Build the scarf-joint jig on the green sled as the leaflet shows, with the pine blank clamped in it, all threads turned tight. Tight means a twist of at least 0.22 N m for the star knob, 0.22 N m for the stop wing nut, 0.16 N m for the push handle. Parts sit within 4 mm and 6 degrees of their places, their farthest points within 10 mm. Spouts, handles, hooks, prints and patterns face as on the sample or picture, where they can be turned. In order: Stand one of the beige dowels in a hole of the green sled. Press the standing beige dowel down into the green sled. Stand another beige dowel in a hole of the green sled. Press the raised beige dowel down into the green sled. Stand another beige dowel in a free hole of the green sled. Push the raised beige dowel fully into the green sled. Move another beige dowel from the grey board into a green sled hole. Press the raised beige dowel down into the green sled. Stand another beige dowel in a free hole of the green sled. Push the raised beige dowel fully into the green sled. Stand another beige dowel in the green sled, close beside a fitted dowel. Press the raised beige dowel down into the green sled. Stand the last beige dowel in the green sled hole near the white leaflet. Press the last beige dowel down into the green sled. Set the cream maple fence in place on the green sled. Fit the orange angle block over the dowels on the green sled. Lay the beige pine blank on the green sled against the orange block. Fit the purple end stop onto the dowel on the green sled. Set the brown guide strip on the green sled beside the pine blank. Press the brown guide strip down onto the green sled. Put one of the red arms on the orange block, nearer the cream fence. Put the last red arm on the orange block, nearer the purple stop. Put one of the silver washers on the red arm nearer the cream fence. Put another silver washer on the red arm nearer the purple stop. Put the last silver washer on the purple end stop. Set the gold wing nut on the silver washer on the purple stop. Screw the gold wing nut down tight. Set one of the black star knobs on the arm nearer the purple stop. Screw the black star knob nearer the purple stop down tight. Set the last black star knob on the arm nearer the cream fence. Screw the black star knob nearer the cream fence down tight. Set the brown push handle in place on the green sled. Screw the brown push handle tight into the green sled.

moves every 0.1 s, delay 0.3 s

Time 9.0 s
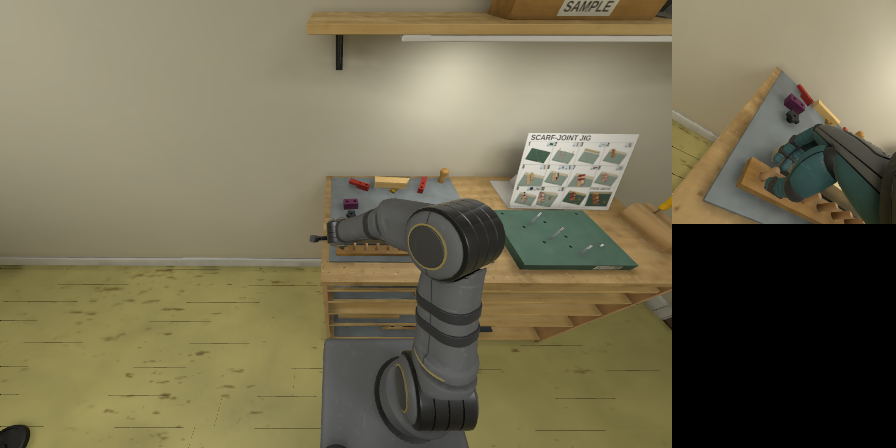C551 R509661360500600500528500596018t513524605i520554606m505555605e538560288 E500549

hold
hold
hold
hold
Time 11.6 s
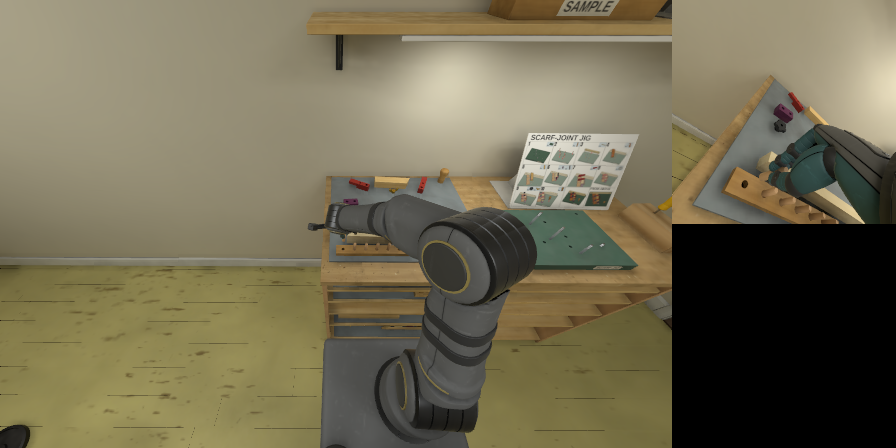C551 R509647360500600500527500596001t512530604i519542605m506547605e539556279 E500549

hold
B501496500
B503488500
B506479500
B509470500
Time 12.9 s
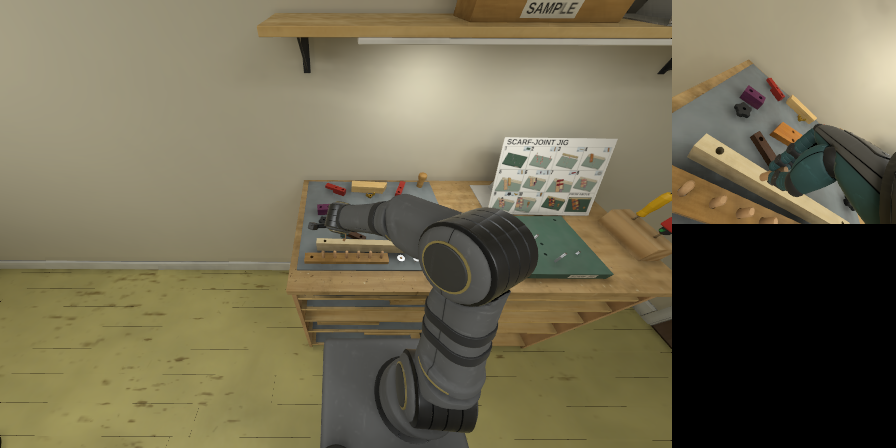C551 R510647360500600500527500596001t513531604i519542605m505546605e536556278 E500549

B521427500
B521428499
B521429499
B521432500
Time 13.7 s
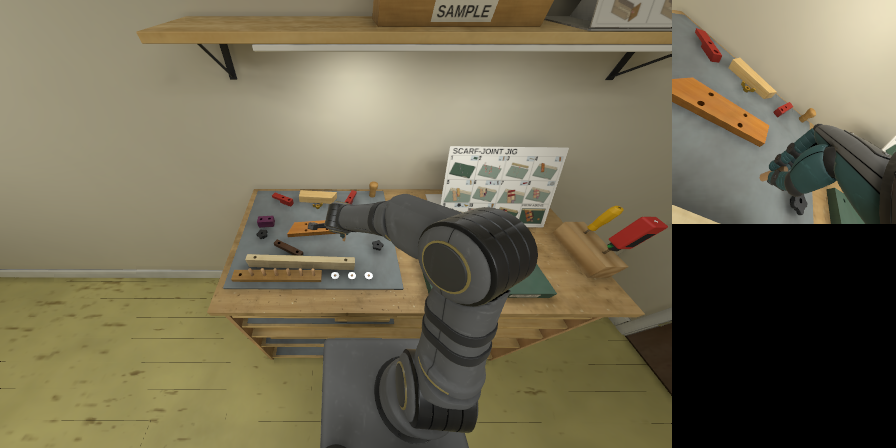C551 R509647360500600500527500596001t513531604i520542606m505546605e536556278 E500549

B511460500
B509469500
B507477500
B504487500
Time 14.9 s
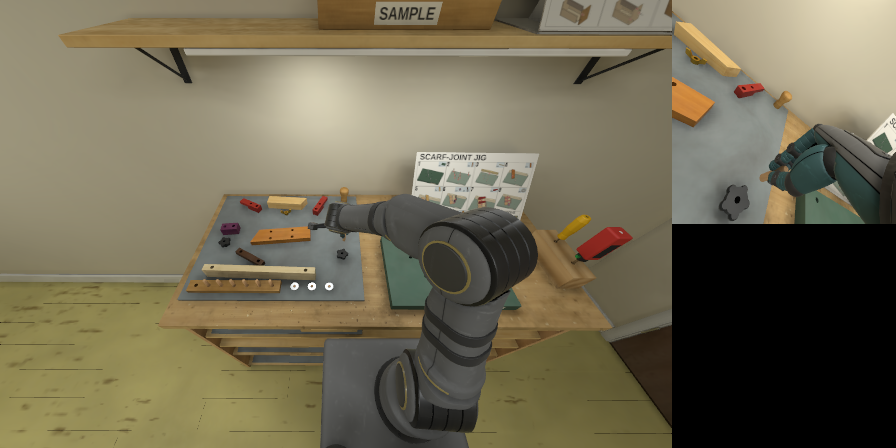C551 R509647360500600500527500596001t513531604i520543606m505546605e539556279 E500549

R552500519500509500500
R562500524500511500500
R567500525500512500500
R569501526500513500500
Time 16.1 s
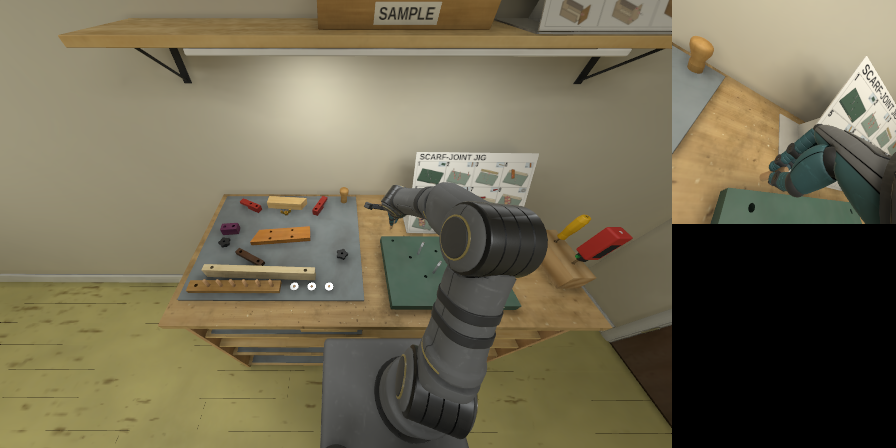C551 R553651377499600500550501586001t512531604i519542605m505546605e549560287 E500549

hold
hold
hold
hold
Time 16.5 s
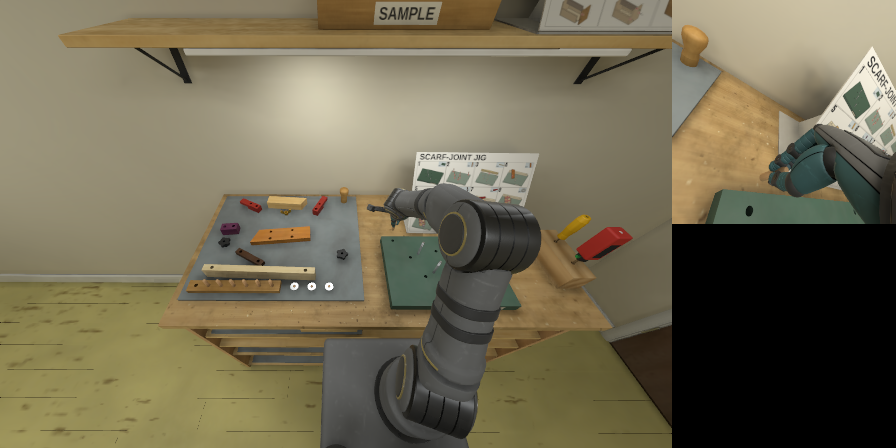C551 R555653377500600500551500586001t512531604i519542605m505546605e549561289 E500549

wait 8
R500499491
R499499482
R499498476
R499498476
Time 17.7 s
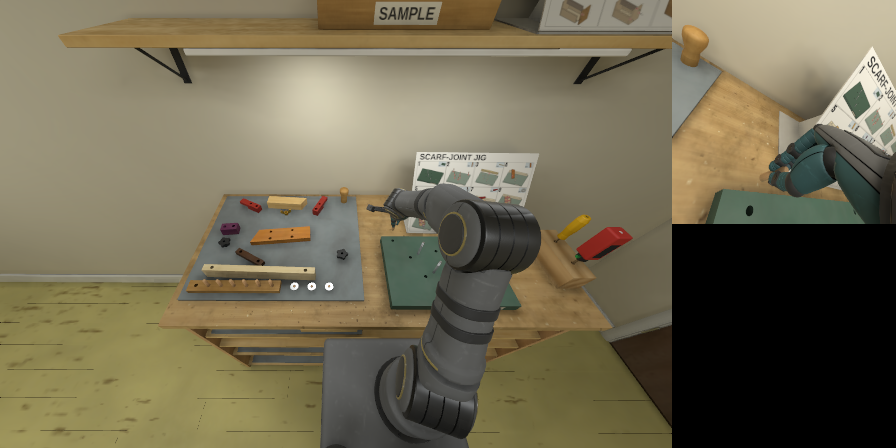C551 R555653377500600500551500586001t512531604i519542605m505546605e549561289 E500549

R500499484
R500499491
hold
hold
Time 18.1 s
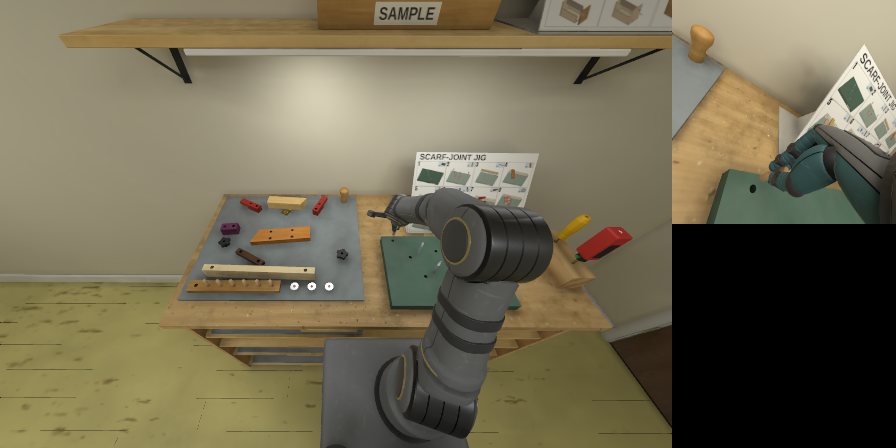C551 R554653370500600500551500586001t512531604i520542605m505546605e548558285 E500549

hold
hold
hold
hold
hold
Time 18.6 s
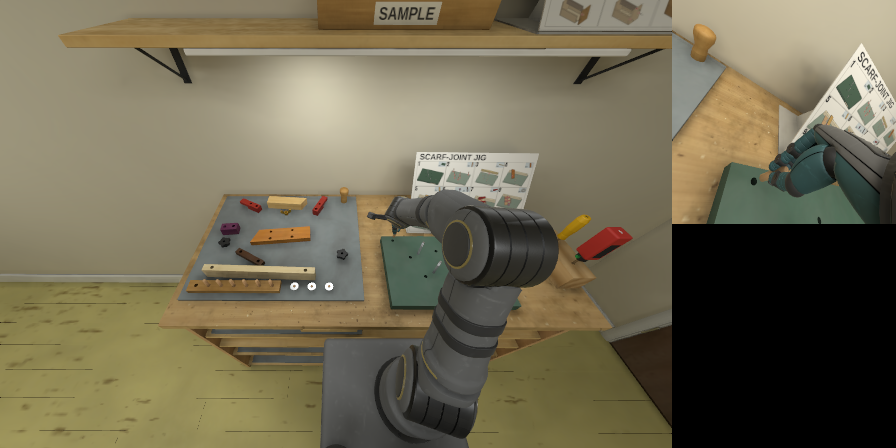C551 R554653369500600500551500586001t512531604i520542606m505546605e547558283 E500549

hold
R500504500
R500508500
R500511500
R501512501
R501510501
R500508501
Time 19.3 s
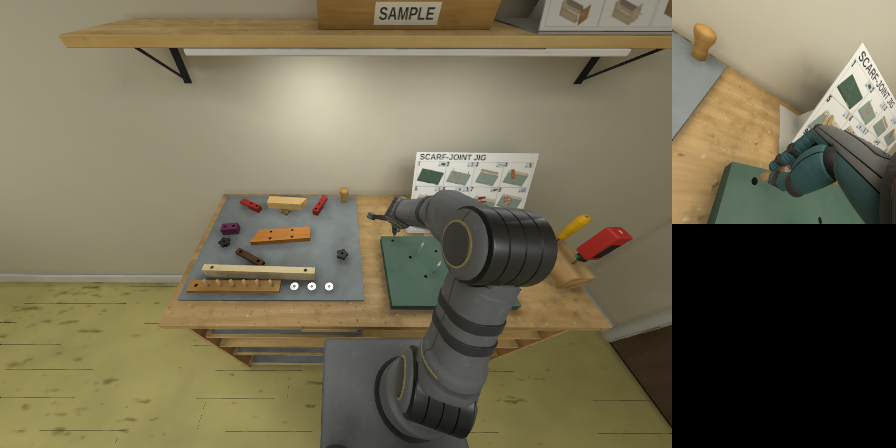C551 R554654369500600500551500586001t512531604i520542606m505546605e547558284 E500549

R500506500
R501505500
R501505500
R501505500e504502503
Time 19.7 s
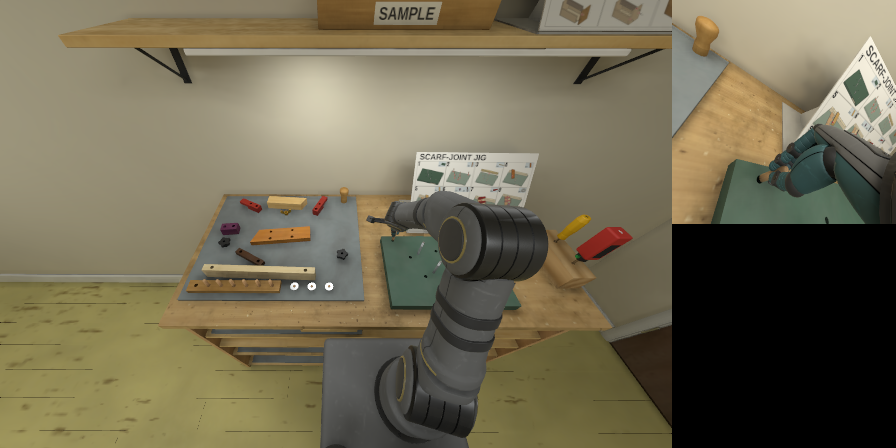C551 R554657369500600500551500586001t512531604i520542606m505546605e547559286 E500549

R500504500
R500503500
Rt500507498i500501500m500495498
Rt500508497m500495497
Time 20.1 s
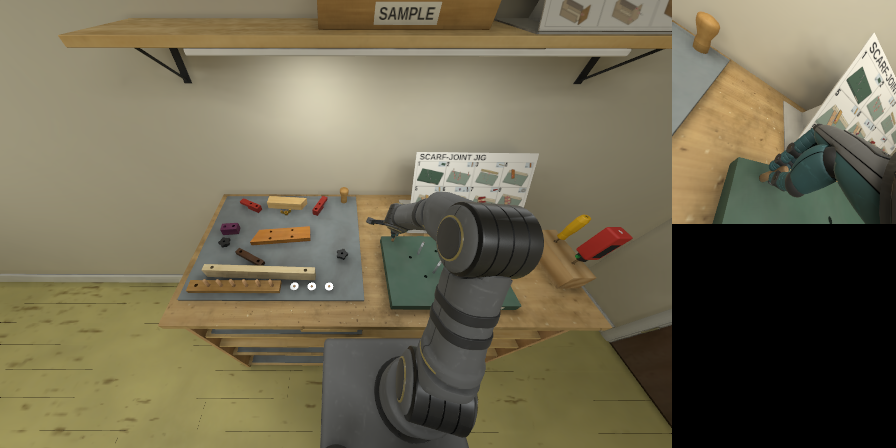C551 R554659369500600500551500586001t512531604i520542606m505546605e547559287 E500549

Rt500509497i500500499
hold
hold
Rt500504499m500497499
R501499500t500499500m500500501
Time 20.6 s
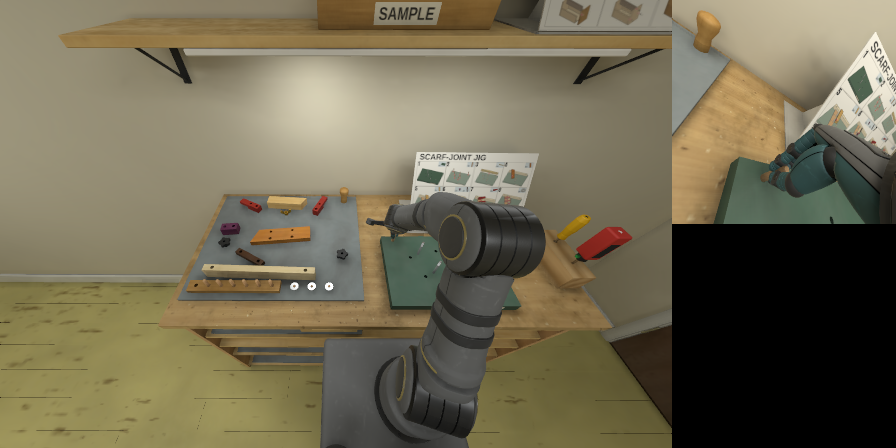C551 R554659369500600500551500586000t512531604i520541605m505546605e548560287 E500549

Ri500501500m500501500
R501496500t500499500i500503501m500502500
R501489500t500498500i500504501m500502499
R501480500499500501500t500498500i500505501m500503500
R502475501496500503500t500494500i500512500m500506500
R502474502491500505500i501515498m500505500
R503479504485500508500t501497500i501514498m501503500
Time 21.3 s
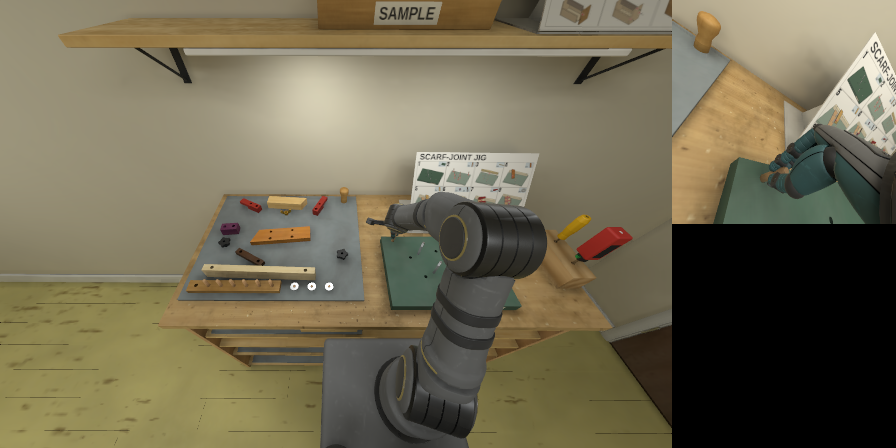C551 R554659369500600500551500586004t512529604i519542606m505549605e548559286 E500549

R503485505482500510500t501501500i501505499
R504492505483499510500i500500501
R504497505487499509500t500501500i500497501
hold
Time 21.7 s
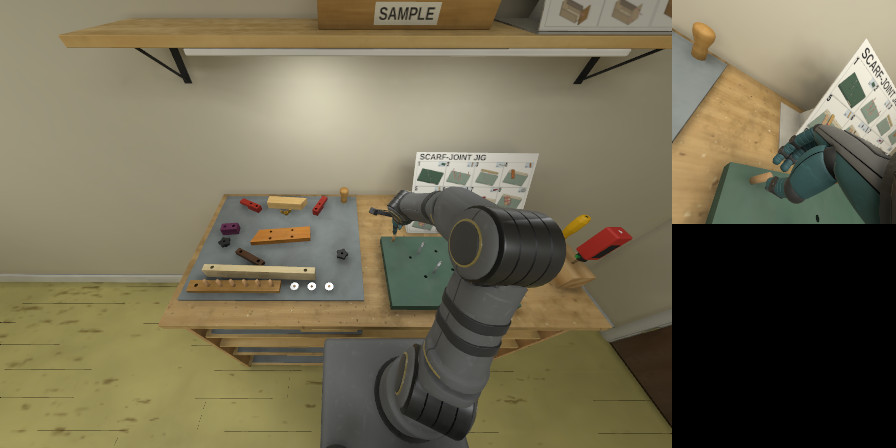C551 R555651369496600493551508586018t512524604i520554604m505554605e551558284 E500549

hold
hold
R501500500
hold
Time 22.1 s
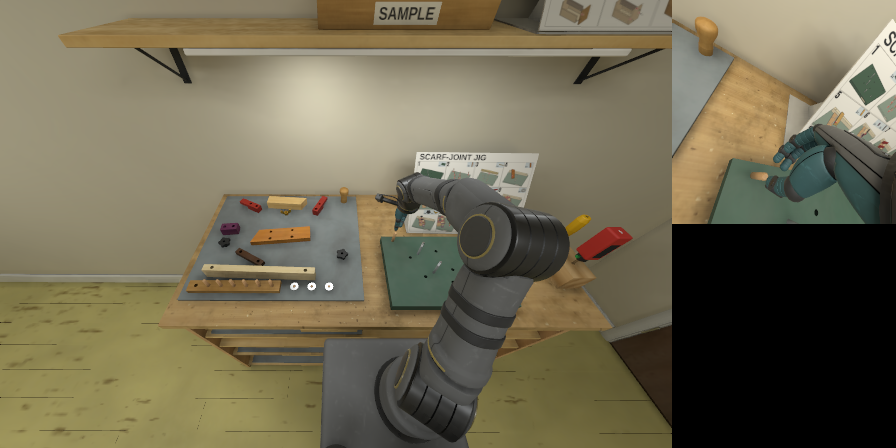C551 R555649370486596477549527583017t513525604i520554605m506554605e556561287 E500549

hold
Rt500504500i500495500m500496500
hold
R500500500t500504500i500495500m500495500
Rt500504500i500494500m500495500
Rt500504500i500494500m500495500
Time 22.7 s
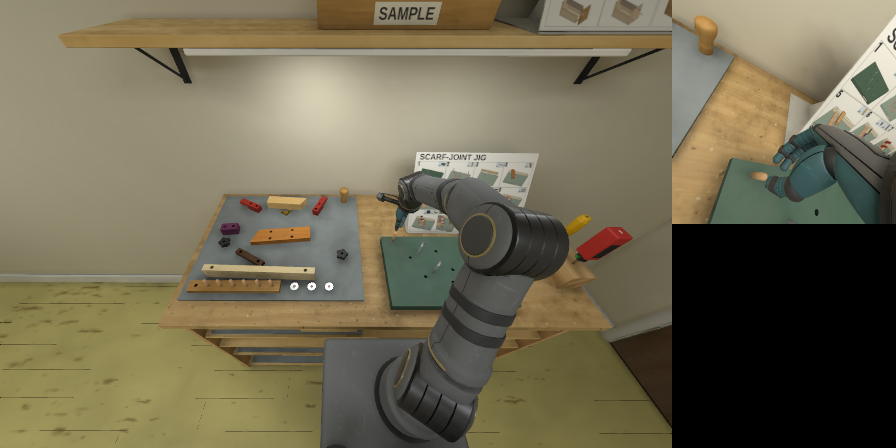C551 R556649370486596476549528583015t513525604i520553605m506553605e556562288 E500549

Rt500504500i500494500m500495500
Rt500504500i500495499m500495500
Rt500504500m500496500
Rt500504500
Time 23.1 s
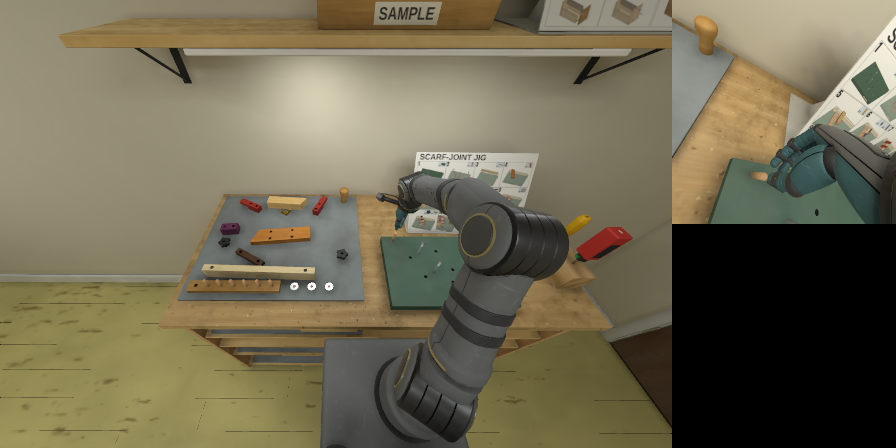C551 R556649370486596476549528583004t513530604i520546606m506547605e556562288 E500549

Rt500504499i499498499m500498499
Rt501509497i498496499m499496498
Rt500504499i499498500m499498499
hold
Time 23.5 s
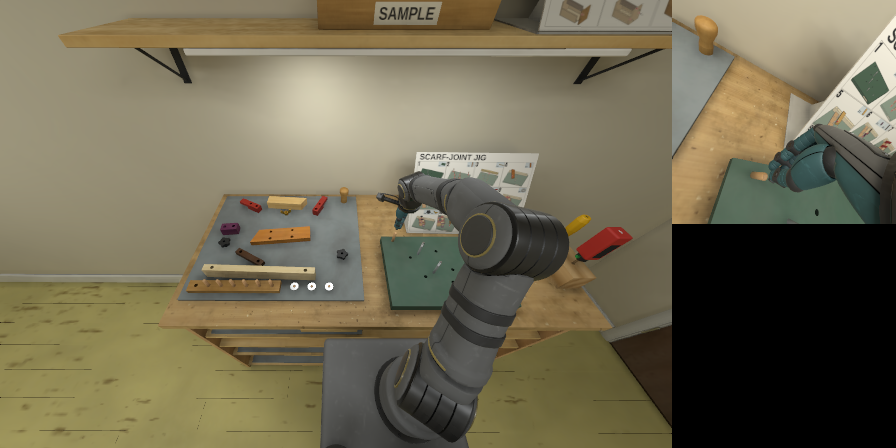C551 R556649370486596476549528583000t513534605i520542605m506543605e556562288 E500549

Rt500503499i500497499m500498499
Ri500498499
R500502500
R499507498
R499512497
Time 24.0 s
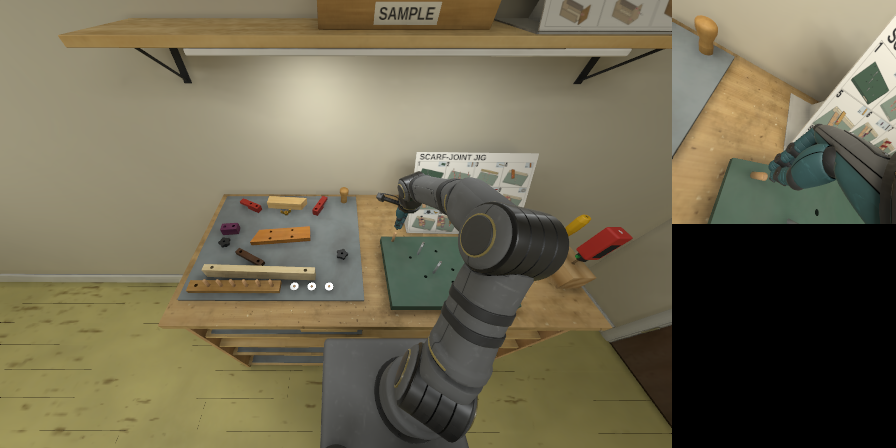C551 R556649370486596476549528583000t513535605i520542605m505542605e556562288 E500549

R499513497
R500512499
R500509500
R500508501
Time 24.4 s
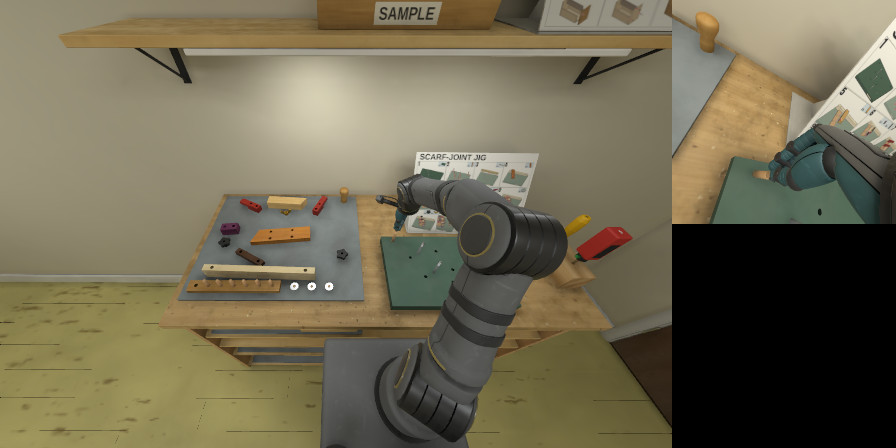C551 R555651369486596476549528583000t513535604i520542605m505542605e556562288 E500549

R500506501
R500507501
R499509501t501508497i499496499m500497499
R499512501t501513495i498494498m500495498
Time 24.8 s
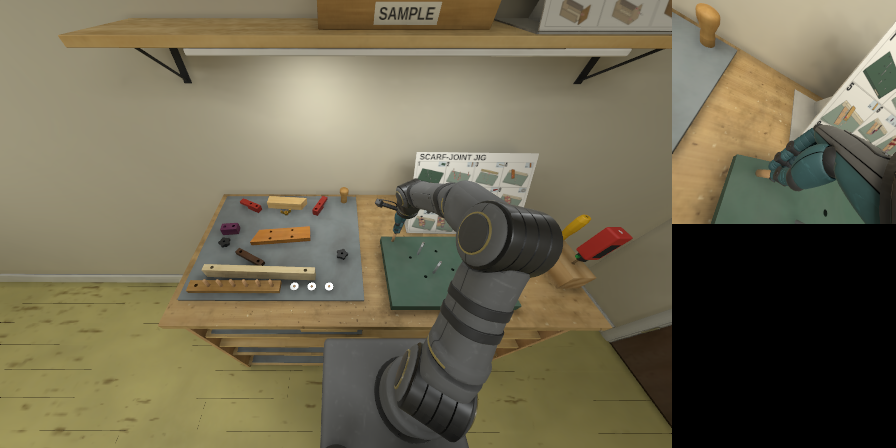C551 R555654369486596476549528583000t513535605i520542605m505541604e556563289 E500549

R499515500t501515494i497492497
R500517500
R501519499
R501521499
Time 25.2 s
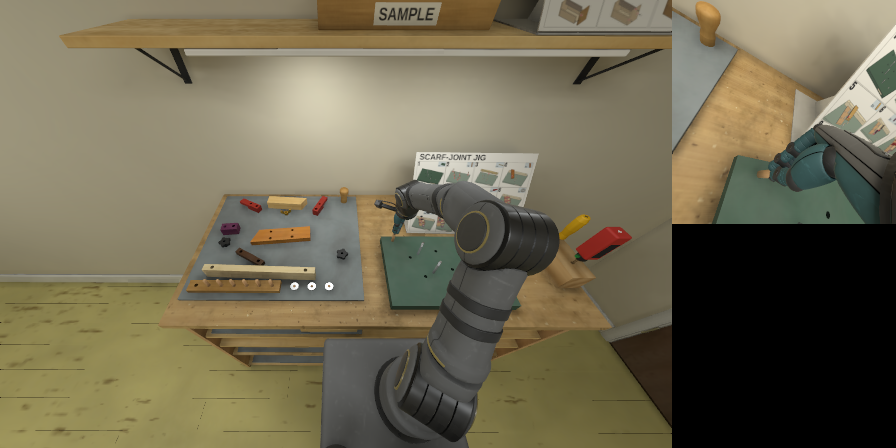C551 R555656370486596477549527583000t513535604i520541605m506540604e557563291 E500549

R501522499
R501521499
R500519498
R500517498
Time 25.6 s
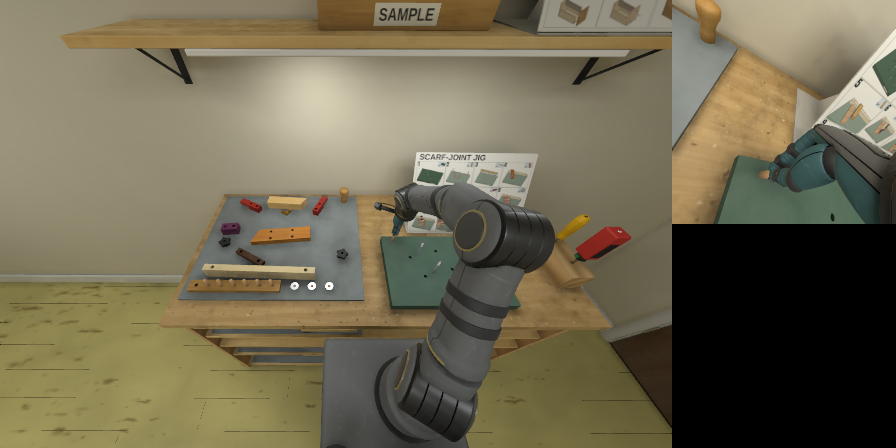C550 R555658371486596477549527583000t514534604i519540605m506539604e557564292 E500549

hold
hold
R499511499i498493497
R499507499t501511496i499497498m499499499
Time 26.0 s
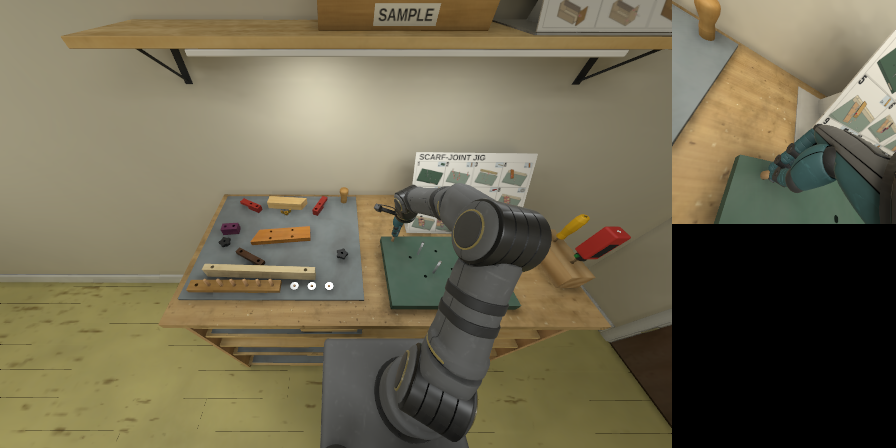C550 R555660371486596477549527583000t513534604i519540605m506539604e557565294 E500549

R499503499t500501499i501507502m499507501
R499499499t499492500i502514501m500514501
R500496499t500489500i501514500m501515501
R500492499t500488501i500511499m500510501
R497484499t500491501i499505500
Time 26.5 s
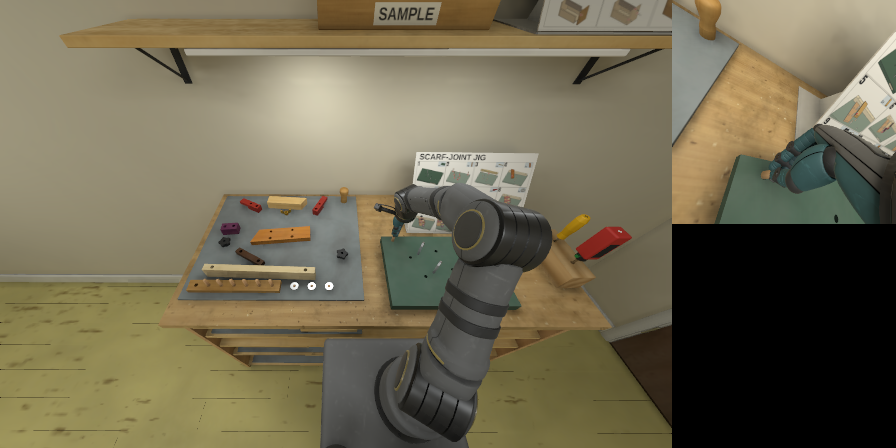C551 R555659370485596477549528583000t513534604i520543606m505542604e557565293 E500549

R492478498t500497500i499501500
R475476493500498499500t500501500
R456479487500495499500
R439486483501491499500
